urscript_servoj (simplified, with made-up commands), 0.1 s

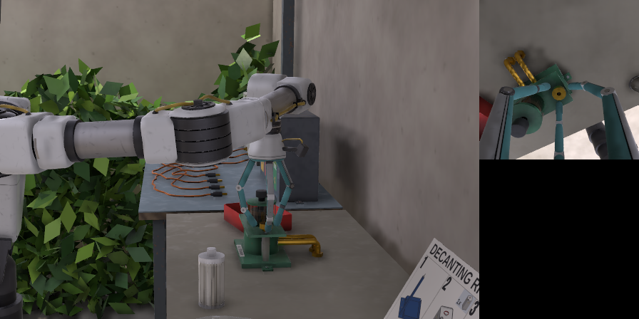R joints 100 25 -86 79 -87 97 28, 595 -33 948, 0 0 -100, -90 -43 0, 44, tips 0 -28 199, 25 14 199, -24 14 199. Torso joints 281. Camera 264 -1552 1377, 17 97 -18, 98 -18 0
servoj([1.7437, 0.4371, -1.5003, 1.3712, -1.5258, 1.6843, 0.4907])
rq_move(191)
set_thumb([0.000, -0.028, 0.199])
set_index([0.025, 0.014, 0.199])
set_middle([-0.024, 0.014, 0.199])
set_torso([0.281])

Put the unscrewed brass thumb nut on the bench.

servoj([1.7436, 0.4374, -1.5000, 1.3719, -1.5253, 1.6842, 0.4916])
rq_move(194)
set_thumb([0.000, -0.026, 0.199])
set_index([0.023, 0.013, 0.199])
set_middle([-0.023, 0.013, 0.199])
